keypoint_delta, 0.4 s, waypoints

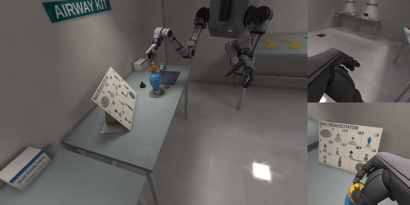R -52 394 990, 16 83 -54, -99 16 -4, 4, tips 13 34 124, 22 61 126, 5 45 63, -12 43 56, -28 40 51. L 388 411 679, -62 74 -26, -39 0 92, 96, tips 15 12 123, 26 -105 124, 5 -106 125, -16 -106 122, -40 -102 103. Base. Camera 654, -7 60 80, 99 12 0

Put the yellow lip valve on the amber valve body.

R500511501496501499505500500t502510497i499490497m500499501r500499500l500500500 L500500500
